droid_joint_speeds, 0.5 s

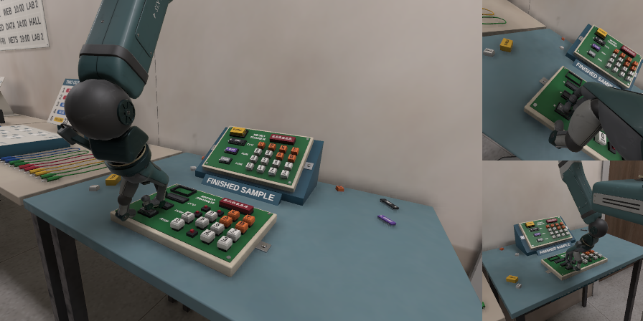R joints -21 78 134 -64 22, 314 125 24, -14 19 -97, 99 5 -13, 11, tips 18 28 106, 19 63 103, 6 44 74. Torso joints 843. Base. Camera 63 -249 272, 82 50 -29, 53 -85 5

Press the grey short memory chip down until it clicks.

[0.00, 0.01, -0.01, 0.01, 0.00, 0.85, 0.000, 0.000, 0.000, -0.003, 0.009, 0.009, 0.000, 0.000, 0.000, -0.001, 0.000, 0.000, 0.000]
